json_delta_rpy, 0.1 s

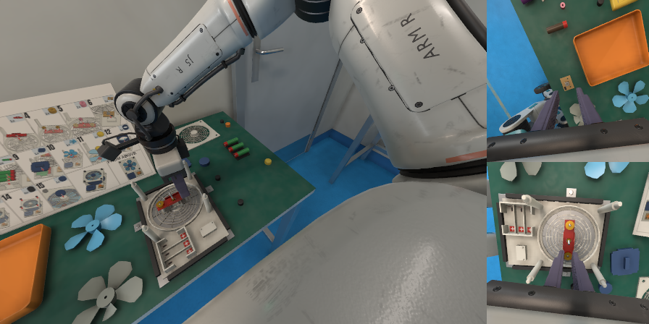R 451 -49 61, 0 0 -100, 100 -7 0, 17. L 316 326 136, 0 0 -100, 98 -22 0, 39. Base. Head -34 46. Camera 137 -45 446, 58 -39 -72, -55 -83 0

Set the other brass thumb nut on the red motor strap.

{"right": {"grip": 0.22}}
